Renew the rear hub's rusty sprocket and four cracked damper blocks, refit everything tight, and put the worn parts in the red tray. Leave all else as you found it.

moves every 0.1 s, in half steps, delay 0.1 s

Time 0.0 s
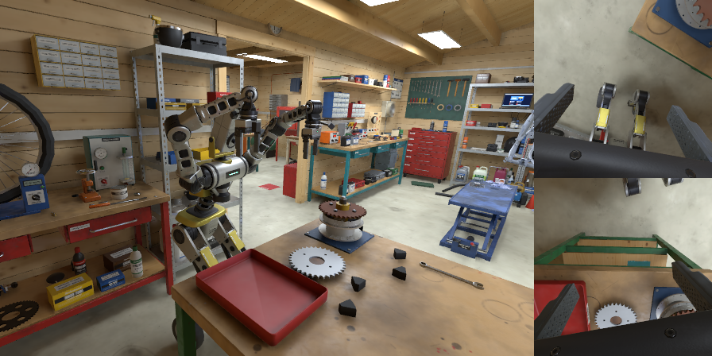C515 R482550515500600500550500587110e418527507 L550559565500600500450500413110e514530623

hold
R500496500 L500496500
R500486500e500486500 L500486500e500486500
R500474500e500472500 L500474500e500472502
R500462500e500462500 L500462500e500462500
R500454500e502458502 L500454500e499460496
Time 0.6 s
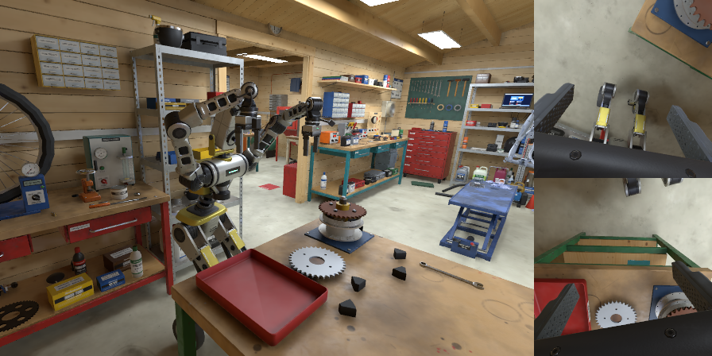C515 R482546515500600500550500587110e418524507 L550556565500600500450500413110e514527622

R500450500e503456503 L500450500e499460494
R500452500e502456502 L500452500e499460496
R500456500e502458502 L500456500e500460498
R500462500e500460500 L500462500e502460500
R500462500e500460500 L500462500e500460500
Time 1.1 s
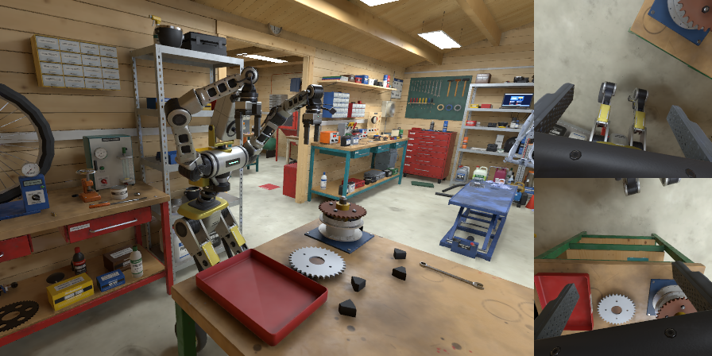C515 R482533515500600500550500587110e418512508 L550542565500600500450500413110e514517621

R500460500e500460500 L500460500e500460500
R500460500e498460498 L500462500e500458502
R500460500e500460498 L500460500e500458500
R500460500e500460500 L500460500e500458500
R500460500e500460500 L500460500e500460500
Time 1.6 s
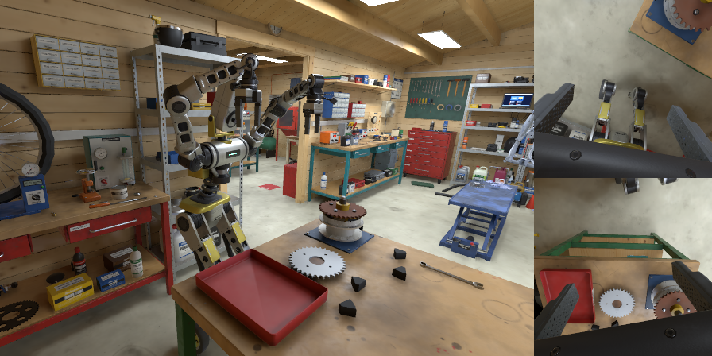C515 R482522515500600500550500587110e418501508 L550532566500600500450500413110e514506622

R500460500e500460500 L500460500e502460500
R500460500e500458500 L500458500e500460500
R500464500e498460498 L500464500e502458502
R500474500e495464495 L500476500e502458509
L500488500e501476506
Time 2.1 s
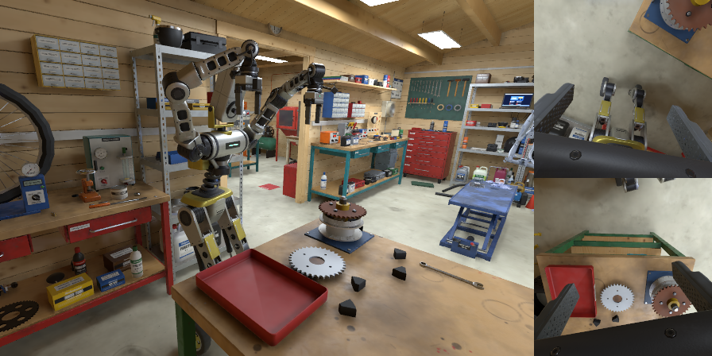C515 R482512515500600500550500587110e418491508 L550521566500600500450500413110e514495622

R500498500 Le500494502
hold
hold
hold
L500500500
R502500498498500498500
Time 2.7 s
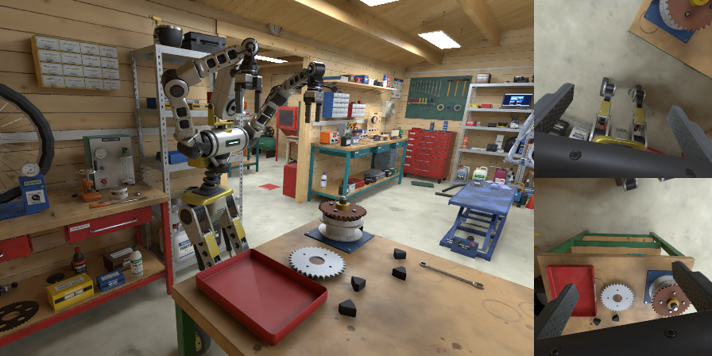C515 R482511515500600500550500587110e417488507 L550521566500600500450500413110e514492623

R504500493497500495500
R507500487495498493500
R511500480494496489500
R516500475491496484500e482500498
R517498467488496481500e477500501
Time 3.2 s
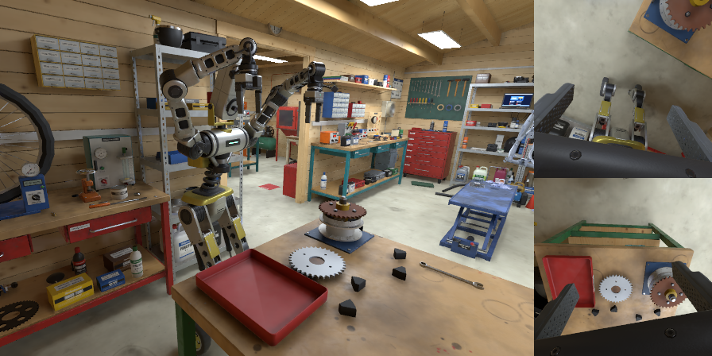C515 R484511512507600496548500588110e416489506 L550521565500600500450500413110e514492623

R521494462484494478500e476502499
R524492454481492475500e472506496
R526488446477488473500e468508495
R525484442472486469500e464510496
R524476438468486468500e462510496
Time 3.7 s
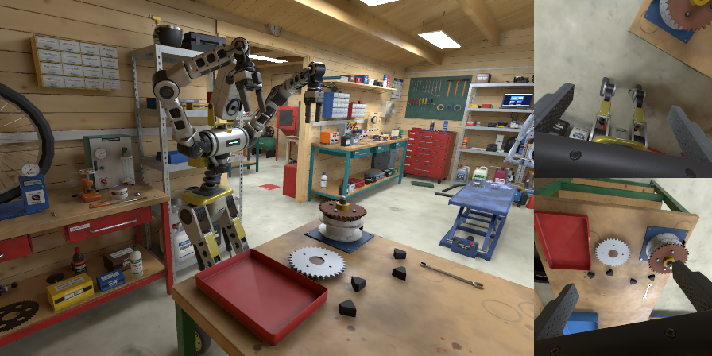C515 R490509500530593481541505591110e410490506 L550521565500600500450500413110e514492623

R523468433462484467500e461512493
R521462431458480468500e459516493
R519456431452476469500e459518493
R517448434445476471500e457520493
R513440441440474473500e457524491
